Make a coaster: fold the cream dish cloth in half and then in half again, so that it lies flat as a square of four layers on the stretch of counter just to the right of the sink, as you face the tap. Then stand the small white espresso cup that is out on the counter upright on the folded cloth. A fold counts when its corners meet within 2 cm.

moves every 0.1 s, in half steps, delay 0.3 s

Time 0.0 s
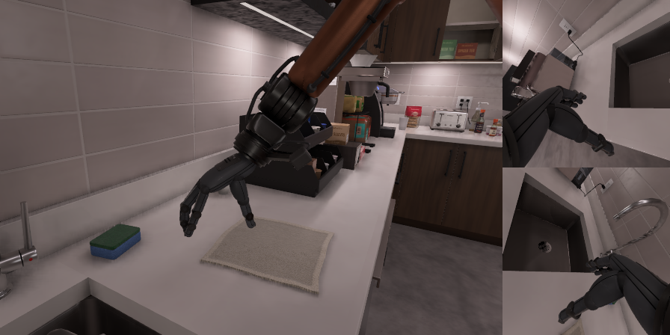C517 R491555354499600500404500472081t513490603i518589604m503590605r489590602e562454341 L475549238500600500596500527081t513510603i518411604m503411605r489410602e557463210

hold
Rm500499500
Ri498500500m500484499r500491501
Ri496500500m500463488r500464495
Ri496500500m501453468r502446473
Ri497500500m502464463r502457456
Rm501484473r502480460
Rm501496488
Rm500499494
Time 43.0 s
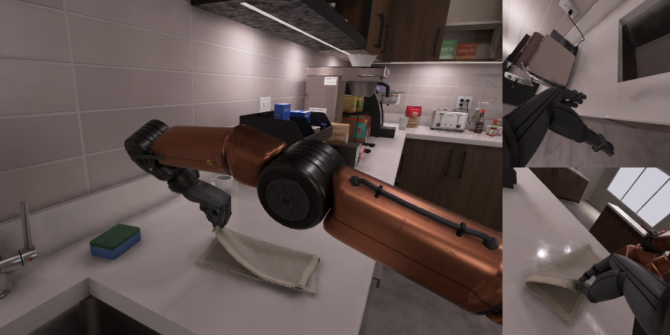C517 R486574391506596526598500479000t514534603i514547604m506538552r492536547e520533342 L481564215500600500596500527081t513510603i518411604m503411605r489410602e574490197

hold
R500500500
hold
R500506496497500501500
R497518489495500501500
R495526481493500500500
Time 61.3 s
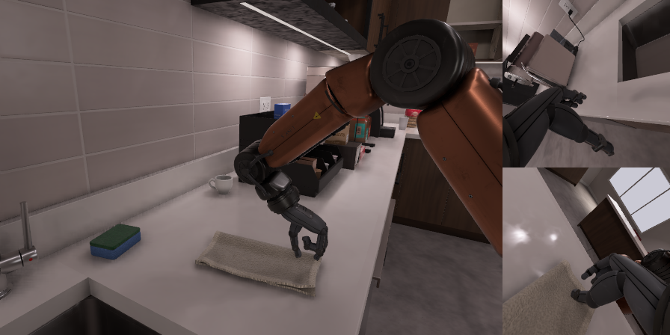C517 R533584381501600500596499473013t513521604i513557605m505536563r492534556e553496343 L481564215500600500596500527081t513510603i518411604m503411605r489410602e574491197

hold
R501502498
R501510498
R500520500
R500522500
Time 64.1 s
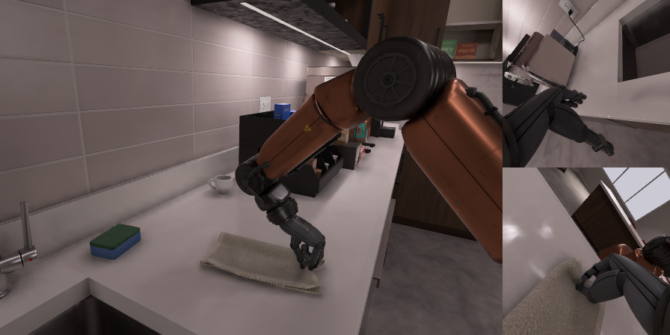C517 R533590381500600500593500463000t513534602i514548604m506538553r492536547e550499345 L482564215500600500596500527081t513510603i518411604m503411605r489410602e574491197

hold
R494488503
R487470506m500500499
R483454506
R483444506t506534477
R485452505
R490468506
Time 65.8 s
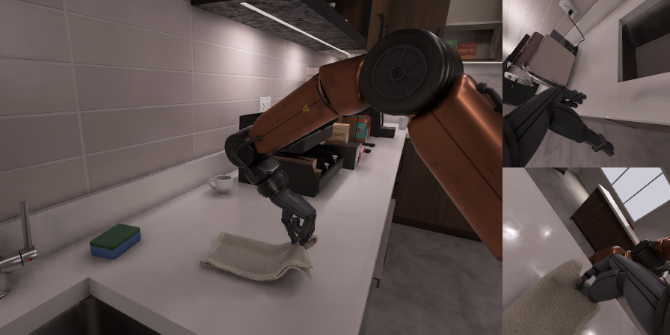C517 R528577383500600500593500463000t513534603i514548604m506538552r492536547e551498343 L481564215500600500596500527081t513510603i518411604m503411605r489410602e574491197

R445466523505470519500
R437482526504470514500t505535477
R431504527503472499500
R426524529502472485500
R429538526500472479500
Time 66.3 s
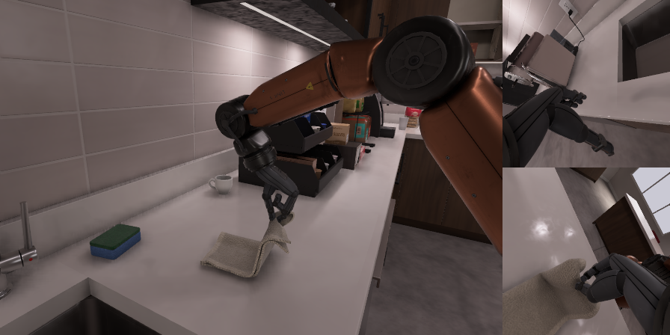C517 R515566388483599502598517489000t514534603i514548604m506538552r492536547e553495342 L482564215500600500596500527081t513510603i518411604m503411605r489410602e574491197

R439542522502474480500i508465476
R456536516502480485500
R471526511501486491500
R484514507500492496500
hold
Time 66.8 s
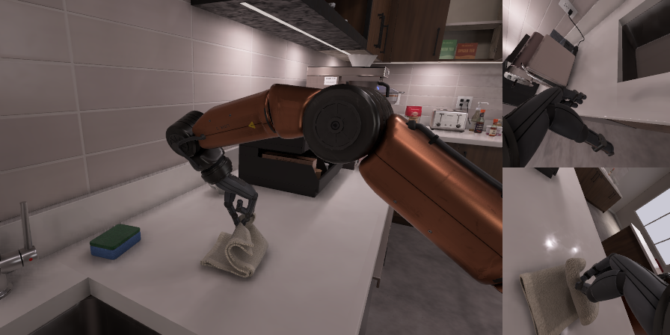C517 R497574395497600500599503514000t514535603i514548604m506538552r492536547e535513345 L481564215500600500596500527081t513510603i518411604m503411605r489410602e574491197

hold
hold
hold
Rt504534478
Rt502523487i505475486m500500502r500499502
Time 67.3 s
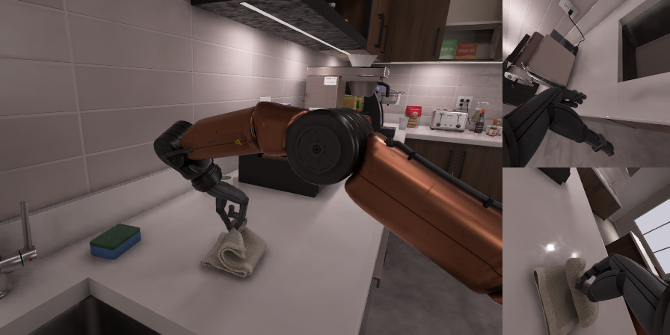C517 R494577396500600500598500519000t514535603i514548604m506538552r492536547e529520346 L481564215500600500596500527081t513510603i518411604m503411605r489410602e574491197

Rt499499499i501498498m500499504r500499504
Rt498481501i499516501m499499508r500498508
Rt498478501i499519501m499499505
Rt499478501i499519501m500500503
Rt500490500i500507500m500500502r500500502
Rt500498500i500501500m500500503
R500498500500498500500
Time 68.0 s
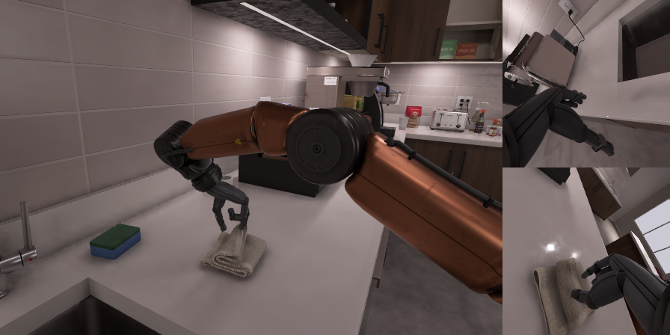C517 R494577396500600500598500519014t513521604i513559605m505536559r492534554e530520346 L481564215500600500596500527081t513510603i518411604m503411605r489410602e574491197

R500490500500488500500
R497482501500476500500
R496478502500468500500
R496478502500464500500
R496478500500464500500
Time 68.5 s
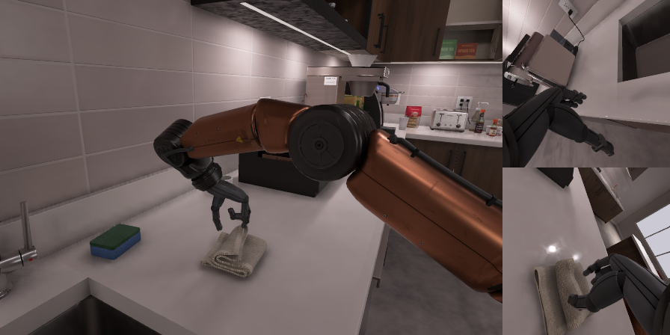C517 R494575396500600500597500525026t513512604i513566605m505536562r492534556e530518345 L481564215500600500596500527081t513510603i518411604m503411605r489410602e574491197

R495478497500464500500
R493478496500464500500
R494480494500464500500
R493482492500464500500
R493482489502464501500
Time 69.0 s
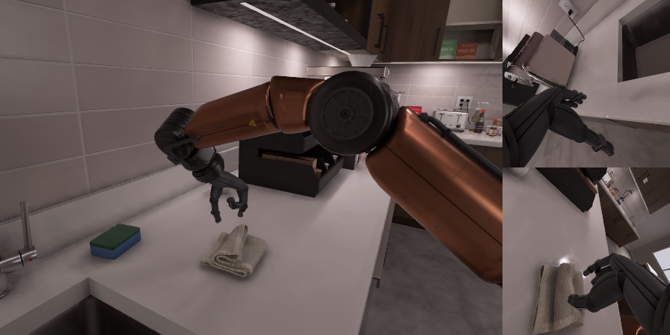C517 R492569396500600500583500556026t513512604i513566605m505536562r492534556e535510342 L481564215500600500596500527081t513510603i518411604m503411605r489410602e574491197

R491484488501466503500
R490484485499466502500
R491486483500464500500
R491486483500466500500
R492488486500472500500
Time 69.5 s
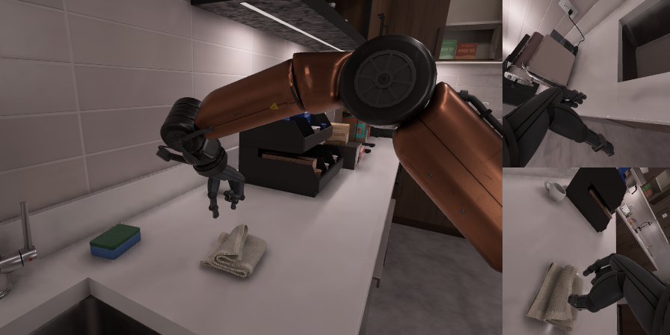C517 R490565394500600500562500578026t513512604i513566605m505536562r492534556e542501339 L481564215500600500596500527081t513510603i518411604m503411605r489410602e574491197

R494492490500478500500
R498494496
hold
R500500500500500500500
hold
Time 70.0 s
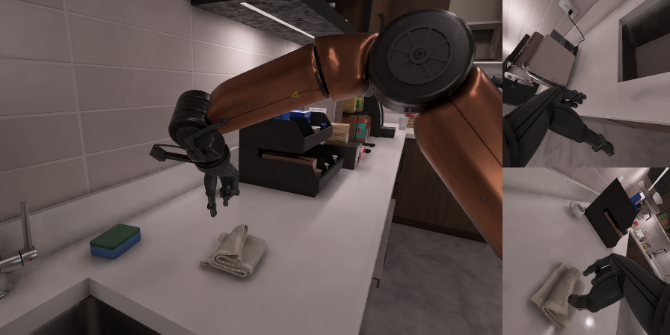C517 R488562390500600500536500593026t513512604i513566605m505536562r492534556e548496337 L481564215500600500596500527081t513510603i518411604m503411605r489410602e574491197

R505500499t500499500i500501500
R523508500
R545518498
R561530498
R567538497
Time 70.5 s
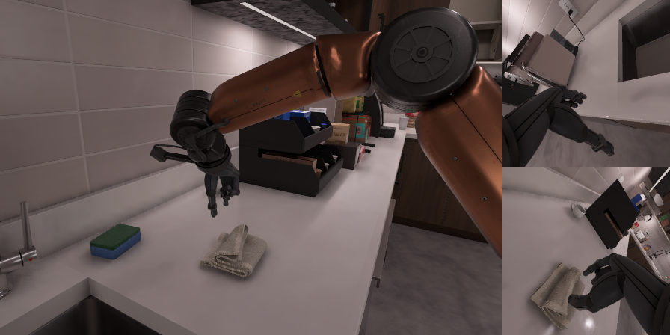C517 R489562389500600500536500593027t513512604i513566605m505536562r492534556e549495337 L481564215500600500596500527081t513510603i518411604m503411605r489410602e574491197

R550548497
R528554500
R508556502
R493552505
R475534511
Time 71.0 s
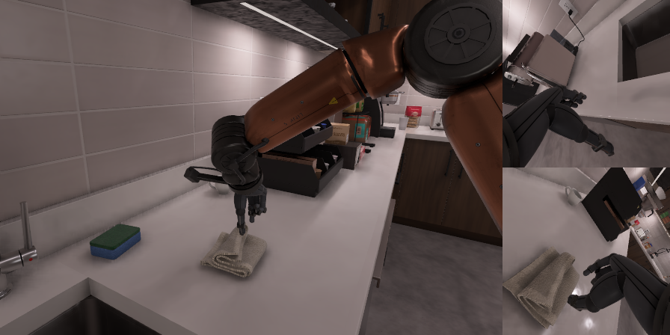C517 R502571389499600500536500593027t513512604i513567605m505536562r492534556e558491337 L482564215500600500596500527081t513510603i518411604m503411605r489410602e574491197

R460516516
R454510515
R454508515
R455508518
R458508517
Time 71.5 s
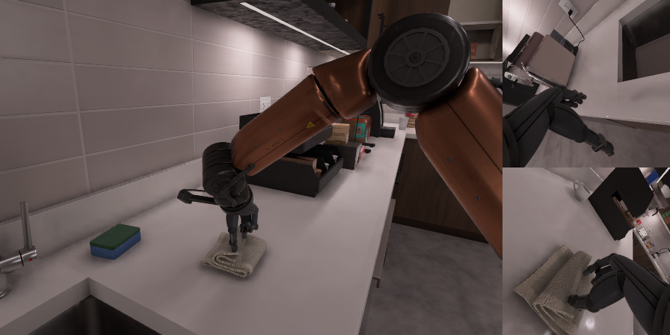C517 R498582391500600500536500593027t513512604i513567605m505536562r492534556e550496339 L481564215500600500596500527081t513510603i518411604m503411605r489410602e574491197

R463506516
R470502512
R483500506
Rt500499501
hold
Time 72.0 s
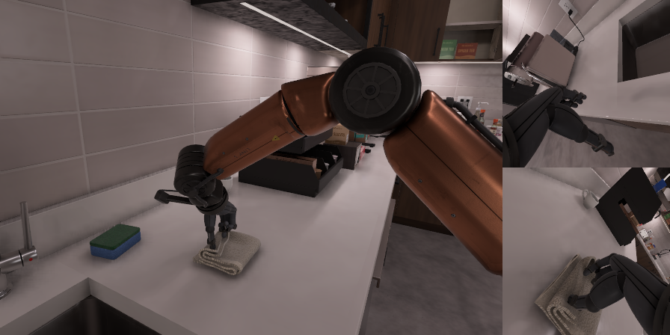C517 R486585396500600500536500593027t513512604i513567605m505536562r492534556e540504341 L481564215500600500596500527081t513510603i518411604m503411605r489410602e574491197

hold
R505484499t500499500
R510470494
R511458485
R507452481
R504456481
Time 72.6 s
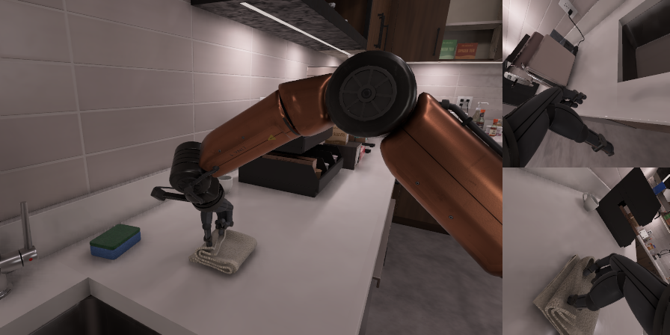C517 R485582396500600500536500593028t512511605i513567605m505536562r492534556e539505341 L481564215500600500596500527081t513510603i518411604m503411605r489410602e574491197

R503468488
R501484494
hold
hold
hold
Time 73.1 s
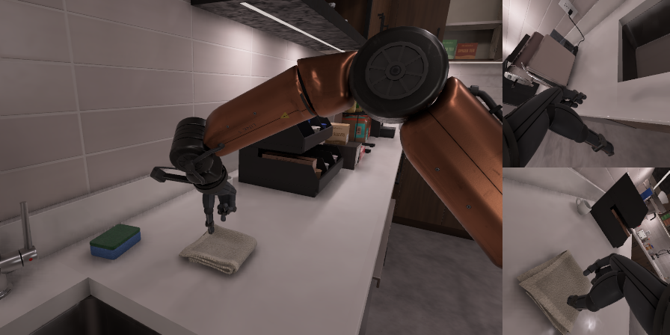C517 R486572392500600500536500593029t512511605i513567605m505536562r492534556e544499339 L481564215500600500596500527081t513510603i518411604m503411605r489410602e574491197

R500498500
R490502501500502500500t500511500i500490501
R472510500500504500500t501511499i501490499r500500499
R452518502500506500500t500504500i500497500r499500500
R437522505500508500500t500504500i500496500r499500500
R440528504500508500500t501511497i501488497m500500499r500500499
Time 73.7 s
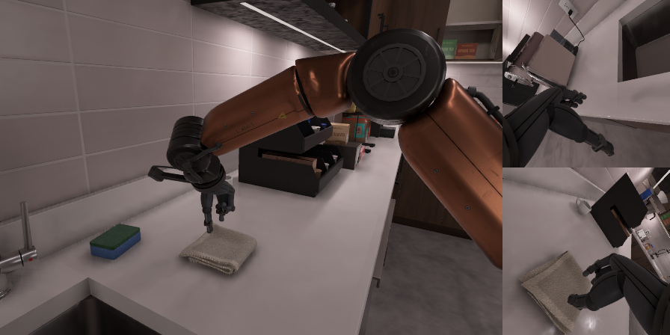C517 R485573392500600500537500593022t512515605i513563606m505536562r492534556e544500339 L482564215500600500596500527081t513510603i518411604m503411605r489410602e574491197

R459534504500508500500t503528490i504472489m500500498r501500498
R478536501500508500500t500507499i500494499m500501500r501500500
R493534500500506500500t501512496i502490497m500500499r500500499
R499524502t499488504i498513505m500500502r500500501
R500510500r500500501
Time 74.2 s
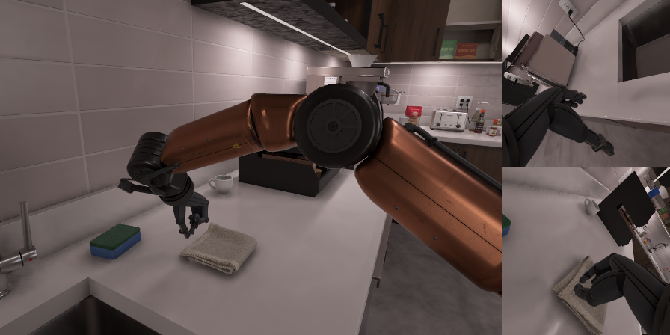C517 R472579393500600500543500590000t514530602i514546602m505536561r491534554e530514340 L481564215500600500596500527081t513510603i518411604m503411605r489410602e574491197

Ri498512503
hold
hold
hold
R502500501
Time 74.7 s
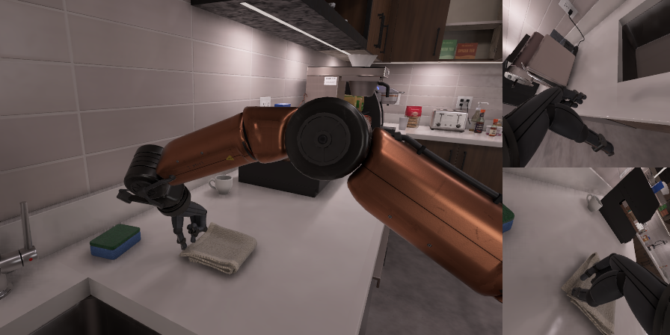C517 R470585393500600500545500589010t513523605i513555605m505536563r492534555e528517340 L481564215500600500596500527081t513510603i518411604m503411605r489410602e574491197

R503510502500502500500
R507522504500506500500
R507526504
R505524503500504500500
R503516502
hold
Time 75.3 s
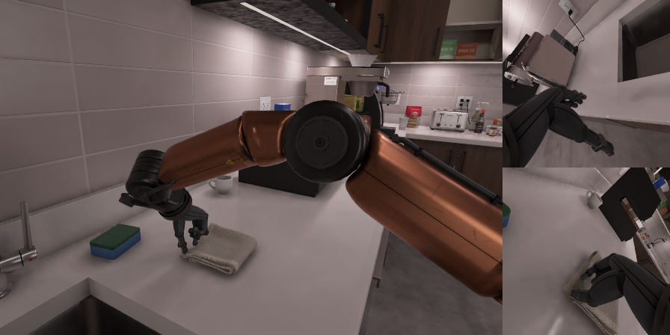C517 R471587393500600500547500588012t513522605i513556605m505536563r492534555e527518341 L481564215500600500596500527081t513510603i518411604m503411605r489410602e574491197

hold
R502506501
Ri499502500
Rt499500499
hold
Ri499503501
Rt500504500i500498500
Rt500503501i500497501
R503504502i500496500
R503504502t500504500i500495500
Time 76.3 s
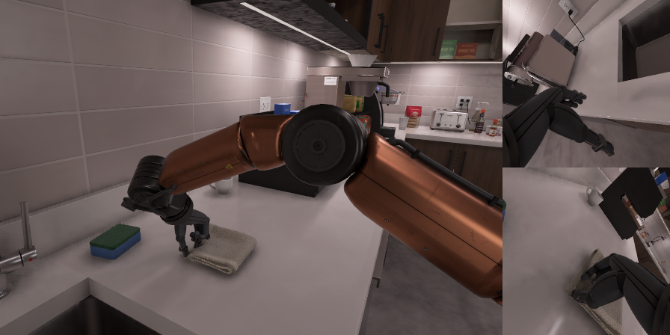C517 R472590394500600500549500587012t512522604i513555605m505536563r492534555e527519341 L482564215500600500596500527081t513510603i518411604m503411605r489410602e574491197

R502506504t501505500i501494500
Rt500506500
R501504503t500505500i501494500
R502504504t500506500i501493500
Rt500507499i501493499
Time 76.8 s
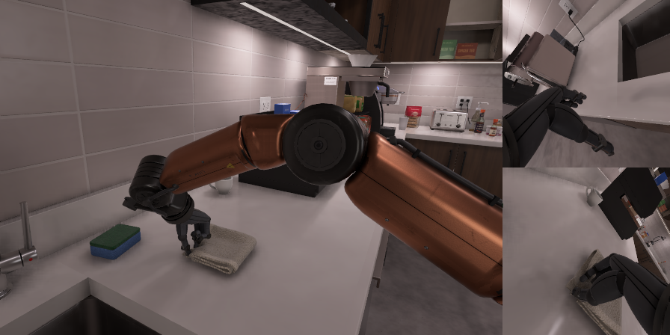C517 R472589395500600500549500587006t512526605i513551606m505536563r492534555e527519341 L482564215500600500596500527081t513510603i518411604m503411605r489410602e574491197

R503504502i501493498
R502504504t500503499i501493498
Rt502512496i502489496m500500499
Rt504528488i505474487m500500498r500500498
Rt506541476i508463474m500500497
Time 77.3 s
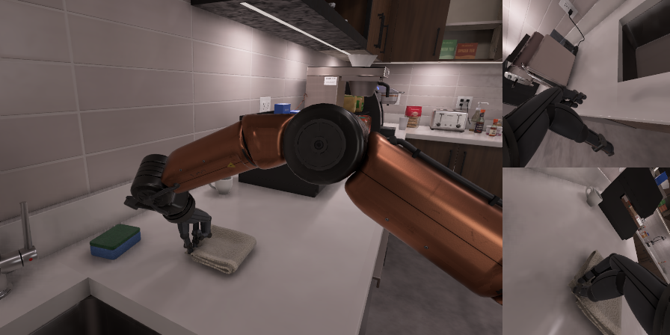C517 R473589395500600500549500587000t512529605i514546606m505536563r492534555e527519342 L482564215500600500596500527081t513510603i518411604m503411605r489410602e574491197

Rt507543472i509461469m500500497r500500497
R501502498m500500497
R503490499m500500497r500500498
R503476499t507542472i510461469r500500498
R504470498m500500497r500500498
R504472498r500500498
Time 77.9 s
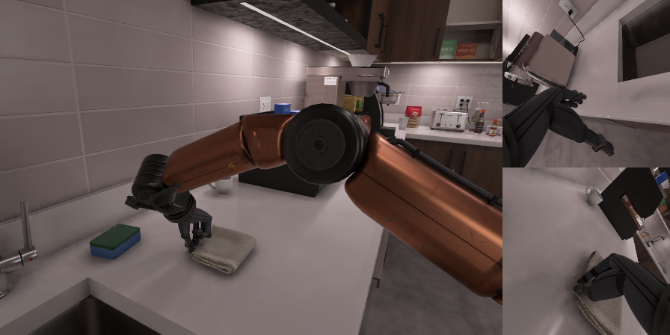C517 R473589396500600500549500587000t512531605i514543606m505536559r492534553e527519342 L481564215500600500596500527081t513510603i518411604m503411605r489410602e574491197

R503482499m500500498r500500498
Rm500500498r500500498
Ri510461469r500501498
Rm500501498
R500502500
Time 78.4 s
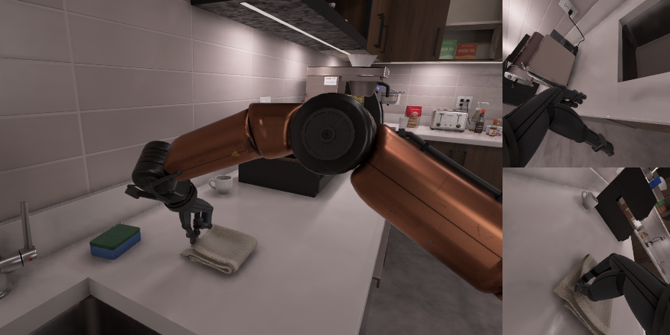C517 R474583395500600500549500587000t512531605i514543605m505537555r492534549e529516341 L481564215500600500596500527081t513510603i518411604m503411605r489410602e574491197

R500512500r500501499
R503522499
R503516499
hold
R500500500
hold
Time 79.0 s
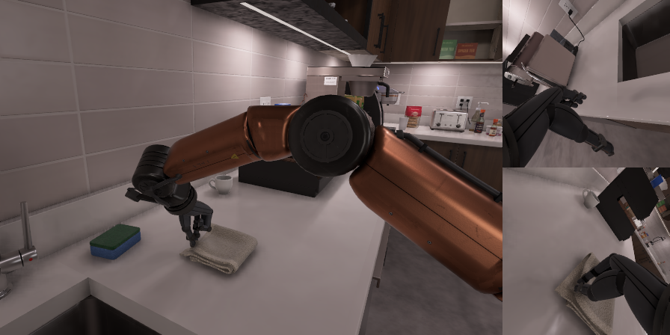C517 R474586395500600500549500587000t512531605i514543605m505538553r492536547e529517341 L481564215500600500596500527081t513510603i518411604m503411605r489410602e574491197

Rt507541473
Rt505531483i507471481m500500502r500500502
Rt502509495i502494495m500499506r500499504
Rt500492500i499512500r500499506
Rt500489500i498514500m500500505r500500506
Rt500487501i497515500m500500502r500499505
Rt500493500i499508500m500500502
